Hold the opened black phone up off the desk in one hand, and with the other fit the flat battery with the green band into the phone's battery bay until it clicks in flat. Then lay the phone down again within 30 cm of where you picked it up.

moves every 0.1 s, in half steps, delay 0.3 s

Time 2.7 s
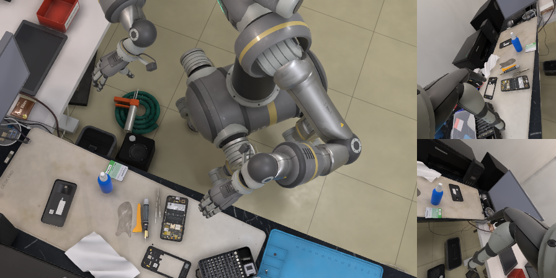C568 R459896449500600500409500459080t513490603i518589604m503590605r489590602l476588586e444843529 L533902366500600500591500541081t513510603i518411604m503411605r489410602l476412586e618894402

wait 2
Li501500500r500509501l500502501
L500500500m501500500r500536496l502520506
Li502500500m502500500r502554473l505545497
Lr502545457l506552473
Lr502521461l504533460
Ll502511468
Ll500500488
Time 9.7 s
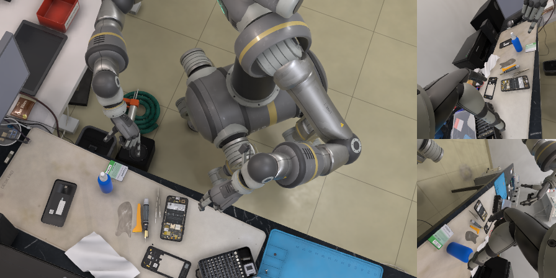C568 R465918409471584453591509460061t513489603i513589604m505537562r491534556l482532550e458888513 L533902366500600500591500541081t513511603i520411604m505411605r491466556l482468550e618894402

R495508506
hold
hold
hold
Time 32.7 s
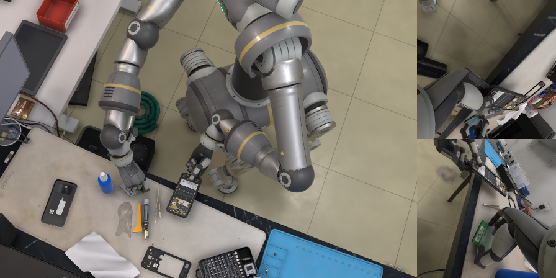C568 R473955393489599490569500428029t513510591i513568591m505537558r492534552l482533547e478888484 L516948394445497417502400503001t511468603i520456605m506454606r491464547l482465543e585894381

R502456500500502500500t499508498i501491498m500500498r500501498l500501499e473476511 L486492498498524500500
R502448498e473474511 L482492498498528500500
R508446499502504498500t500508498i502489497m500500498r500501498l500500499 L482492498500528500500
R510446499502508496500 L482492496500528500500
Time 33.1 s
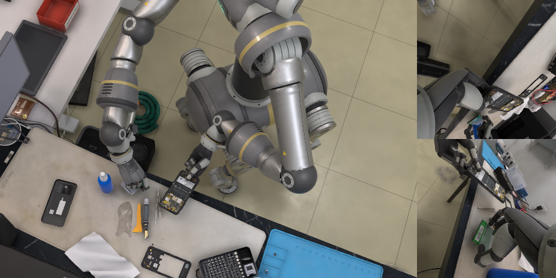C568 R473949393488599489569500428028t513511591i513568592m505537557r492534551l482534546e474886486 L513945394437497422502400503000t510468603i519456605m505454606r491464547l482465543e586890379

R514446498502510496500t500510498i501487497m500501498r500500498l500500498 L480492496500530500500t510462474m498521486
R519450496505512494500 L480490498500530500500
R525460495507516493500 L482490498500530500500
R531470495507520493500 L482492496500530500500
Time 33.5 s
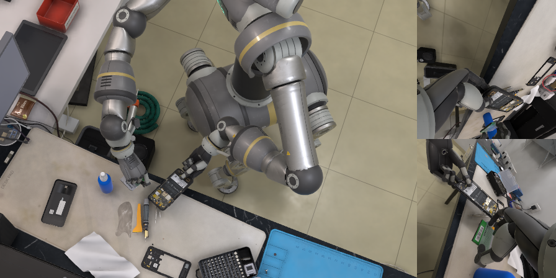C568 R475938393489599491566500425028t513512591i514568592m505537555r492536549l482534545e469881488 L509943394422496437502400503000t510468603i519456605m505454606r491464547l482465543e588883376

R535482494507522491500t500511497i502487496m500500499r499501499l500501499 L480492496500528500500
R535494494507524489500 L478490496500528500500
R535504494507524489500 L478492496500530500500
R533510496505522491500e505496492 L480492496500528500500
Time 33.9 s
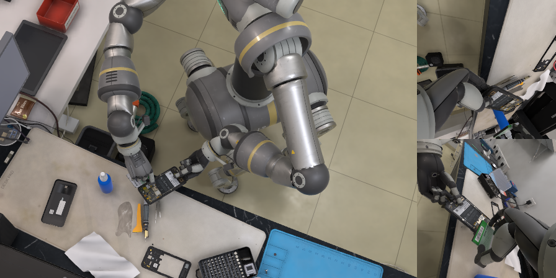C568 R481929392494600497556501417029t513511592i513568592m505538554r492535548l482534544e466876488 L504941394410496456503400502000t511468603i519456605m506454606r491464547l482465543e590876374

R529512495503516492500 L484492498500522500500
R519510496503512494500 L490494499500516500500
R510508499
L498498498
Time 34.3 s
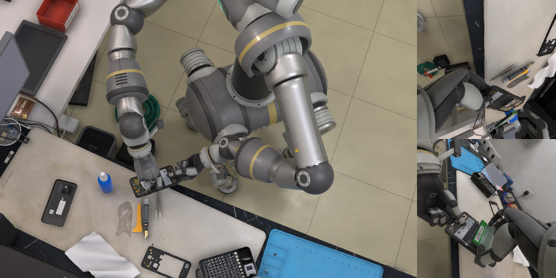C568 R488931391501600502541501409029t513511592i513568592m505538553r491536547l482535543e467876487 L499939394403497475503400501000t511468603i519456605m506454606r491464547l482465543e591870373

hold
hold
L506504503502492500500t511462474m498521485
L514508504504482500500
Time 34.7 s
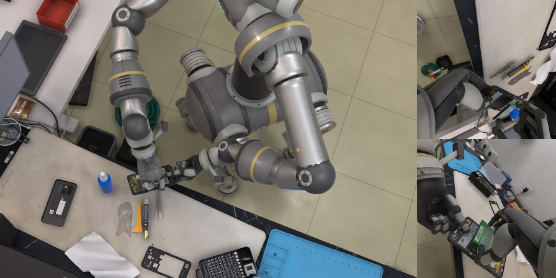C568 R490932390503600502537501407029t513511592i513568592m505538553r491536547l482535543e468876486 L499939394402497480503400501000t511468603i519456605m506454606r491464547l482465543e592868372

L519510506504474498500
L521512506504470498500
L521512506504466500500
L524512505504466500500
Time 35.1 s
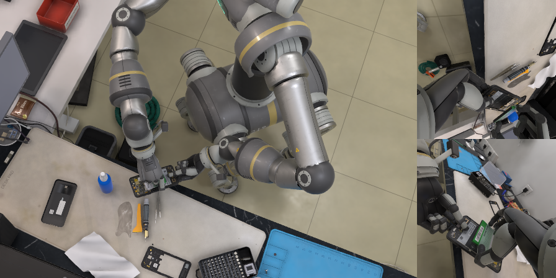C568 R490932390503600502537501407029t513511592i513568592m505538553r491536547l482535543e468876486 L500940394404497472503400500001t512468604i519456605m505455605r491464547l482465543e592869373

L524512505504468500500
L522512504506468501500
L521512506506466501500m498520487
L521512506504466500500e483534510
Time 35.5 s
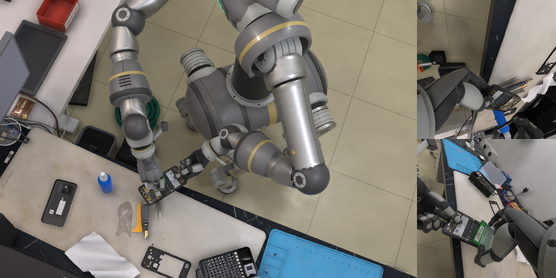C568 R490932390503600502537501407029t513511592i513568592m505538553r491536547l482535543e468876486 L506942394414499449503400497001t513469604i519455605m505455605r491464547l482465543e590876374

L522512504504468500500e483532510
L520514502504468500500
L520522502506466501500
R500500500 L516524500504468502500
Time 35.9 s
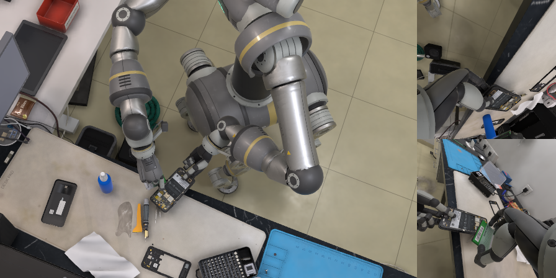C568 R490932390503600502537501407029t513511592i513568592m505538553r491536547l482535543e468876486 L511945395429501430504400494001t513469604i519455605m506455605r491464547l482465543e588883376

L514522498502474502500
L510518499502482500500
Rt498511497 L504518498
L500520500t508461474i495523487
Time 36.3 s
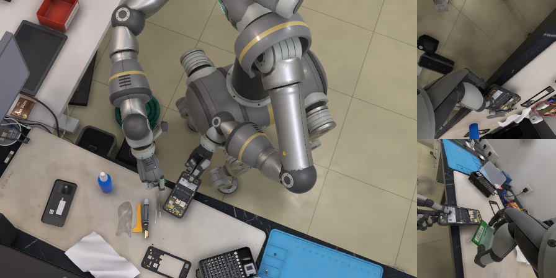C568 R490932390503600502537501407029t513511592i513568592m505538553r491536547l482535543e468876486 L516950394447503415507401492001t513469604i519455605m506455605r491464547l482465543e585890380

L500518500
L500512500
L500508500
L500506500
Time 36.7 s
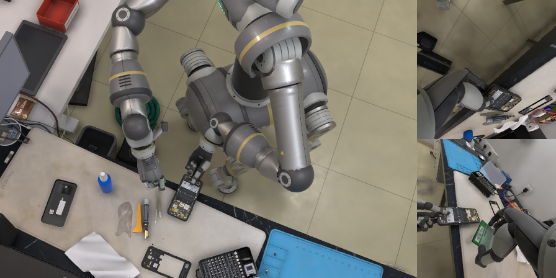C568 R490932390503600502537501407029t512511592i513568592m505538553r491536547l482535543e468876486 L517954394452504412507401492001t513469604i519455605m506455605r491464547l482465543e584894381

hold
hold
hold
Lt505478490i497512494m499511493
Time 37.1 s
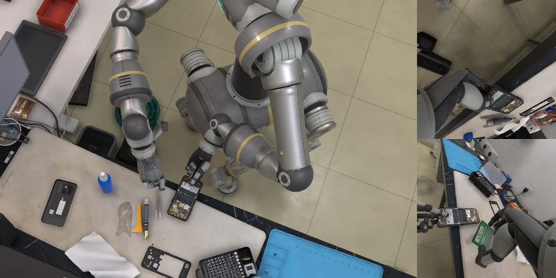C568 R490932390503600502537501407029t511511592i513568592m505538553r491536547l482535543e468876486 L517955394452504412507401492001t512468604i520456605m506455605r491464547l482465543e584895382

Lt501500500i500501500m500501500
Lt500501500i500499500m499500500
Rt501511497 Lm498499500
Lt500499499i500499499
Lt500500499m500499499
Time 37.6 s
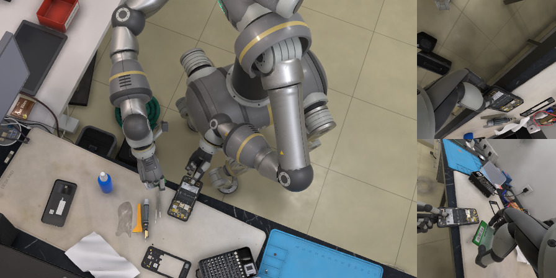C568 R490932390503600502537501407029t511511592i513568592m505538553r491536547l482535543e468876486 L517955394452504412507401492002t512470604i519455605m508454606r491464547l482465543e584895382

Lt501504499i500495499m499495499
Lt501508500i500490500m500490499r500500501l500501503
Lt501509501i500489501m499489500r500502505
Lt500505501m500493500r500501504l501502505
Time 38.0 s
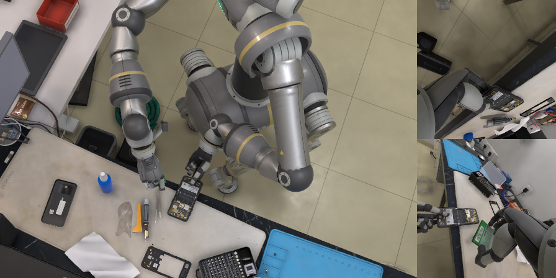C568 R490932390503600502538501407029t512511592i513568592m505538553r491536547l482535543e468876486 L517955394452504412507401492006t512471604i520454605m506452606r491464547l482465543e584895382

Lr501503504
Lm500501500r500501504l500500502
L502500502m500501500r500500504l500500502
L502500504496502500500
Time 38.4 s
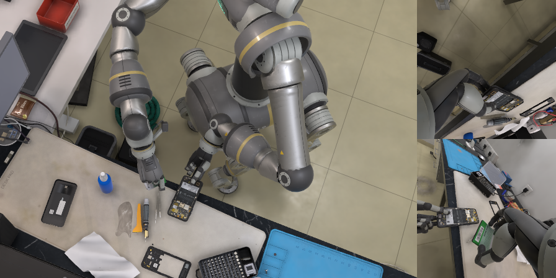C568 R490932390503600502537501407029t512511592i513568592m505538553r491536547l482535543e468876486 L517955394452504412507401492024t513479604i520443605m505442605r491466551l482466546e584895382

L503500508492506497500
L505500511489508495500
L505500511489508495500
L503502510489508495500
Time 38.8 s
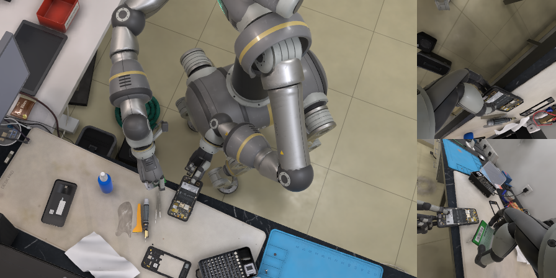C568 R490932390503600502537501407029t512511592i513568592m505538553r491536547l482535543e468876486 L517955394451503413507400493025t512480604i520442605m506442605r491466555l482467549e584895382

L503502508492506495500
hold
hold
hold
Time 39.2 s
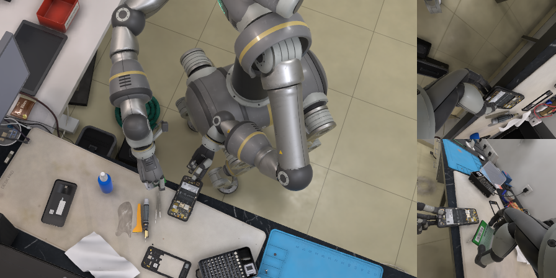C568 R490932390503600502537501407029t512511592i513568592m505538553r491536547l482535543e468876486 L517955397446498416503400501025t512480604i520442605m506442605r491466555l482467550e584897384

L498498498498500500500t500497500i500504500m500503500
L498498498498502500500t500496500i500506500m500505500
Lt500496500
Lt500496500i500506500m500505500
Lt500496500i500506500m500505500
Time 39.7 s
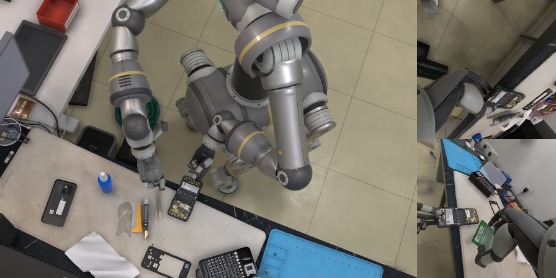C568 R490932390503600502537501407029t512511592i513568592m505538553r491536547l482535543e468876486 L518955397445497416502400503024t512479604i520443606m506443605r491466555l482467550e584897384

Lt500496500i500506500m500505500
Lt500496500i500506500m500505500
Lt500496500i500506499m500505500
Lt500496500i500502499m500505500
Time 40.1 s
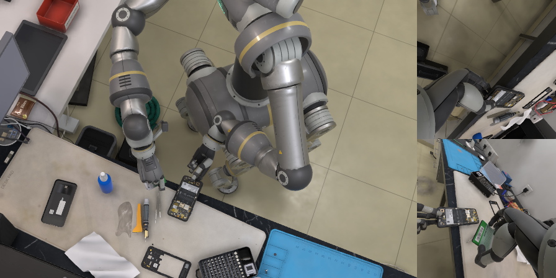C568 R490932390503600502537501407029t512511592i513568592m505538553r491536547l482535543e468876486 L518955397445496417502400503012t513474604i520450606m506449605r491466555l482467550e584897384

Lt500499500i499503499m500501500
Lt502482493i497510496m499507496r500500499l501500499
Lt505467482i495518492m498515490r500500497l501500498
Lt507459472i494523487m498520486
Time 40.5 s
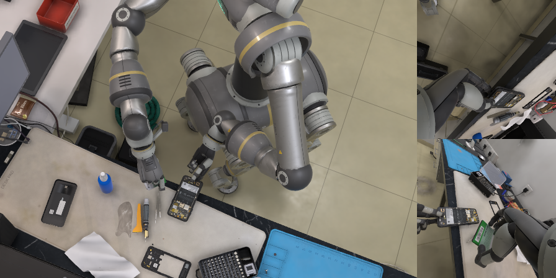C568 R490932390503600502537501407029t512511592i513568592m505538553r491536547l482535543e468876486 L518955397445497417502400503005t512472605i521454606m506454606r491466555l482467550e584897384

Ll501500498
Li493524487m498520487r500500498l500500498
Li493524487r500500498
Lr500500498l500500498
hold
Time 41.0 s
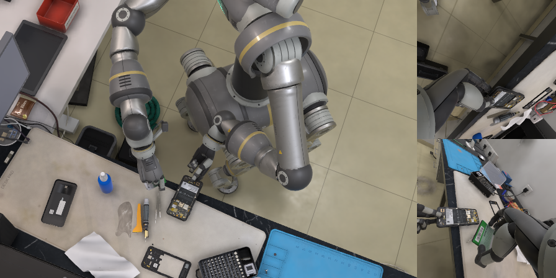C568 R490932390503600502537501407029t512511592i513568592m505538553r491536547l482535543e468876486 L518955397445497417502400503001t513469604i520455606m505455605r492466553l483467548e584897384

Li493525486m498520486r500500498l500499498
hold
hold
R500500500500502500500 L500496500r500499498l500499499
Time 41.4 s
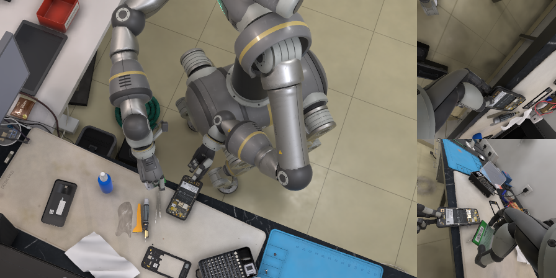C568 R490932390503600502537501407029t512511592i513568592m505538553r491536547l482535543e468876486 L518955397445497417502400503000t513468604i520455606m505455605r492466551l482467545e584897384

L500494500
R500498502500500502500 L498490500
R500498502500500502500 L500486500
R500498500 L500480500
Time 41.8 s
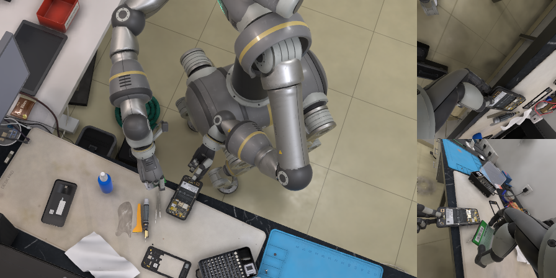C568 R490932390503600502537501407029t512511592i513568592m505538553r491536547l482535543e468876486 L518955397445497417502400503000t513468604i520456606m506455605r492466549l482466544e584897383

R500500500500500502500 L500478500
R500498500 L494474495498506500500
L489472491498514500500
R500498500500502502500 L483476492500522500500
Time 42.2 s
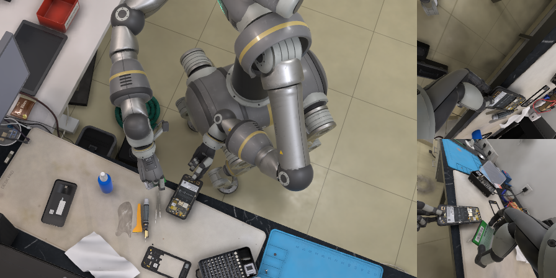C568 R490932391502600502537501407029t512511592i513568592m505538553r491536547l482535543e468876487 L518952397445497417502400503000t513468604i520456606m506455605r492465548l482465543e585896383

L477484493500530500500
L473486493500534500500
R502500500500500502500 L473486493500534500500
R502498500 L475486493500534500500
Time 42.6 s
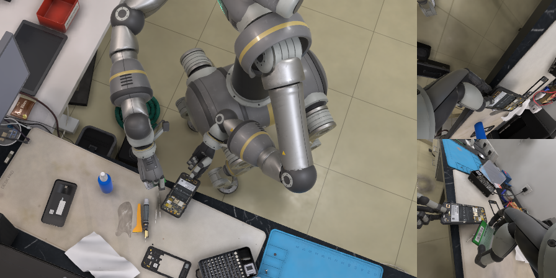C568 R490931390501600502536502407029t512511592i513568592m505538553r491536547l482535543e468875487 L515947396437496422502400503000t513468604i520456606m506455605r492465548l482465543e586890380

L473488493500534502500
R500498502498500502500 L473488493500534502500
Re500508504 L473488493498534500500
R500498500500502502500 L473486493498534500500
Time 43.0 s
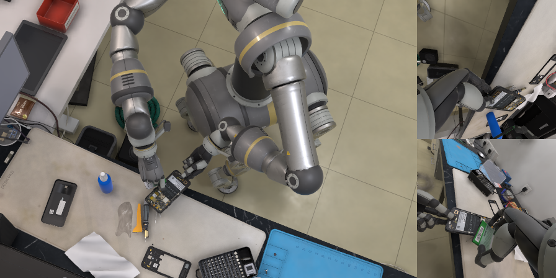C568 R490931391500600502536502407029t512511592i513568592m505538553r491536547l482535543e467875487 L509944395420497441503400502000t513468604i520456606m506455605r492465548l482465543e588882376

Re504514502 L473488491500532500500
L479490494500526500500
R500500502 L486492496500518500500
L492494497500510500500
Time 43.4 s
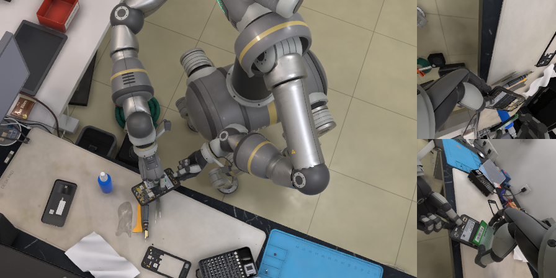C568 R490931391499600501535502406029t512511592i513568592m505538553r491536547l482535543e467876487 L502941394407496463503400502000t513468604i520456606m506455605r492465548l482465543e590874373

hold
hold
R500506500
R502512500
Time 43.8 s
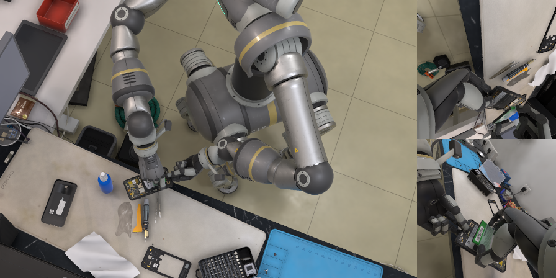C568 R490931391498600501535502406029t512511592i513568592m505538553r491536547l482535543e467877487 L498939394403496476504400501000t513468604i520456606m506455605r492465548l482465543e591869372

R502516500498502500500
R502518500
R502516500498502500500
R502512500 Lt506461474m498520487r500499499l500500499
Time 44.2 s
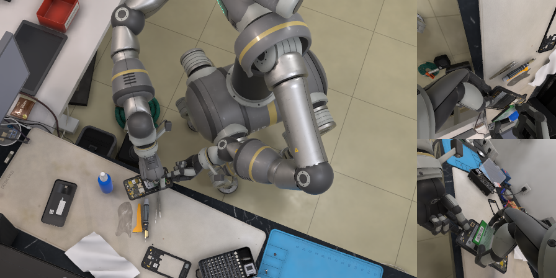C568 R490932391498600501535502406029t512511592i513568592m505538553r491536547l482535543e468878487 L498939394403496476503400501000t513468604i520456606m506455605r492465548l482465543e591869372

R500506500500502500500
hold
hold
R500502500
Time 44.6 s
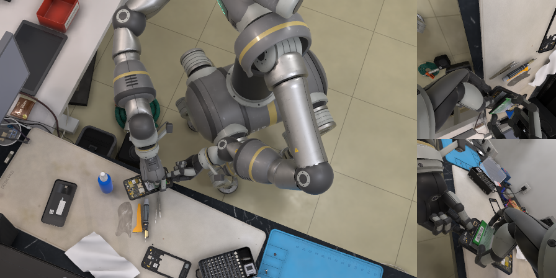C568 R491935391499600500534501406029t512511592i513568592m505538553r491536547l482535543e468880488 L498939394403496476503400501000t513468604i520456606m505455605r492465548l482465543e591869372

R500506500
R500506500498498502500
R498504500
R496502498
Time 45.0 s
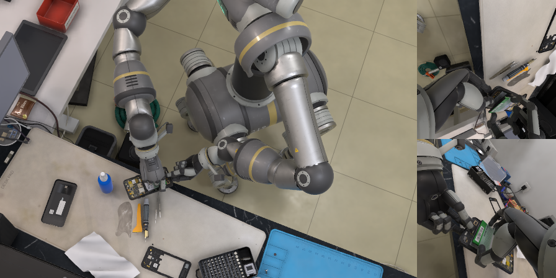C568 R490936391499600500533501406029t512511592i513568592m505538553r491536547l482535543e469880488 L499939394403496476503400501000t512468604i520456606m505455605r492464547l481465542e591869372

R494502497500502502500
R496500498
hold
hold
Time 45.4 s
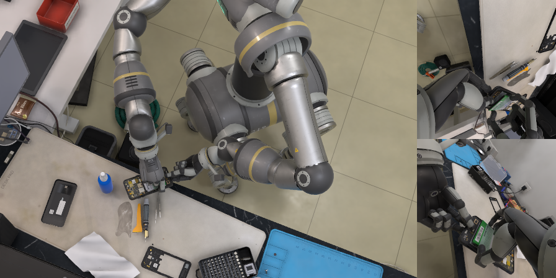C568 R490937390498600499534500406029t512511592i513568592m505538553r491536547l482535543e469881488 L498939394403496476503400501000t512468604i520456606m505455605r492464547l481465542e591869372

hold
Rt500506499i501493498
Rt499500500i500499500
Rt500499500i500501500
Rt500499500 Li493525485
Rt500498500i500502500
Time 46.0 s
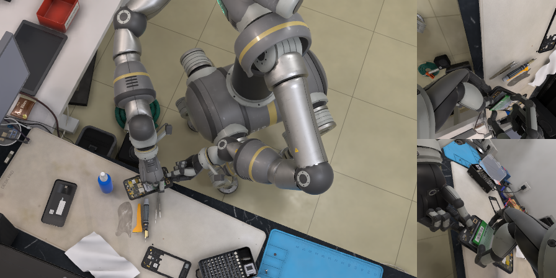C568 R489937390497600499533500406029t512511592i513568592m505538553r491536547l482535543e469881488 L498939394403496476503400501000t512468604i520456606m505455605r492464547l481465542e591869372

Rt500495503i500505504m500499504r500500503l500500502
Rt500493505i499506506m500500505r500498505l500498504
Ri500505505m500500505r500499503l501497504
Rm500500505r500499505l501498504
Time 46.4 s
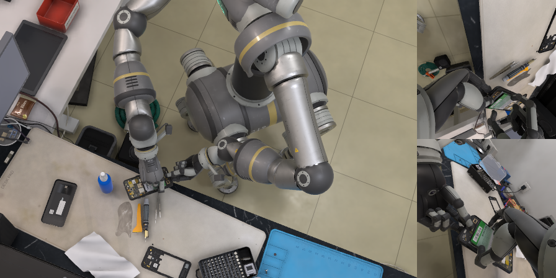C568 R489937390497600499533500406031t512510592i513569592m505538553r491536547l482535543e469881488 L498939394403496476503400501000t512468604i520456606m505455605r492464547l481465542e591869372

Rm500499504r500499504l500500502
R500498500m500499503l500500502
R500496500
R500492500m500500501l501500501
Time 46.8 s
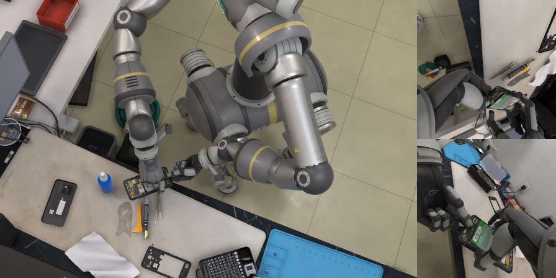C568 R489937390497600499533500406040t512503597i513575598m505537559r491535552l482533547e469881488 L499939394403496476503400501000t512468604i520456606m505455605r492464547l481465542e591869372

R500486500l501500501
R501486512
R501490530
R499496542
